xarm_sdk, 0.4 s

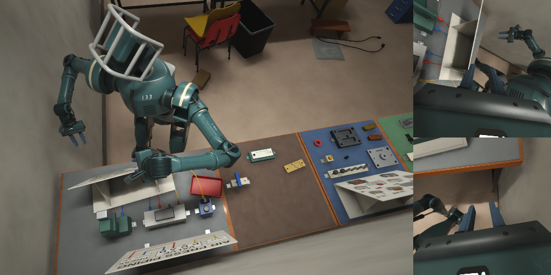R 320 -316 62, 39 32 -86, 64 -76 1, 32. L 408 157 390, -8 -63 -77, -69 -53 50, 32. Base. Camera 614 469 1223, -44 -11 -89, -34 94 5
right.set_servo_cartesian([320.1, -316.2, 61.9, 179.4, -30.4, 40.4])
right.set_gripper_position(245)
left.set_servo_cartesian([408.4, 156.6, 390.1, 147.1, -22.9, -38.4])
left.set_gripper_position(244)
base.move(0.0, 0.0, 0.0)

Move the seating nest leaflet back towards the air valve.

right.set_servo_cartesian([320.0, -316.1, 62.0, 179.4, -30.3, 40.4])
left.set_servo_cartesian([345.9, 193.0, 424.5, 147.4, -22.5, -38.5])
base.move(0.1, 0.0, 0.0)
